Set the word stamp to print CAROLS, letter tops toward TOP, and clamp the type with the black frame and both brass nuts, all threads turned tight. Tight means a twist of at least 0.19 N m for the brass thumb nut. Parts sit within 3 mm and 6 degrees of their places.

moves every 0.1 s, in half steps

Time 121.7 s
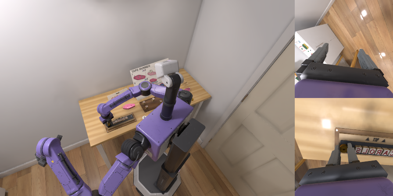C549 R431775412500600500579500561025e505704448 L374716317460591496586536463094e445715272

R500502500500640500500
R500502500500644500500e496472493
R498502501500646500500
R498502501500646500500e497476490
R498502501500646500500
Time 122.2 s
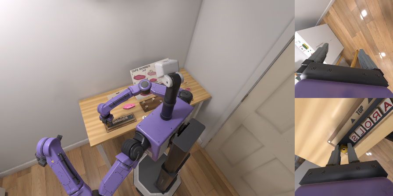C549 R431775412500600500594500467025e504699447 L374716317459591496586536463094e445715272

R498502501500644500500
R498502501500644500500e496472487
R498502501500644500500
R498502501500646500500e495476485
R498502501500646500500
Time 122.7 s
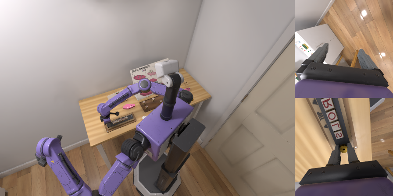C549 R431775412500600500523500403025e503693444 L374716317459591496586536463094e445715272

R498502501500646500500e497476482
R498502501500644500500e498484488
R498502501500644500500e500492494
R498502501500644500500e499496496
R498502501500646500500e500502500
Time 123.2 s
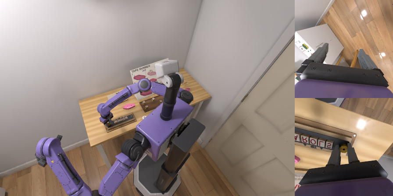C549 R431775412500600500431500428025e503689442 L374716317460591496586536463094e445715272

R499502503500646500500e501502502
R499502503500646500500e501504504
R499502503500644500500
R501502502500638500500e496486489
R501502502500600500500
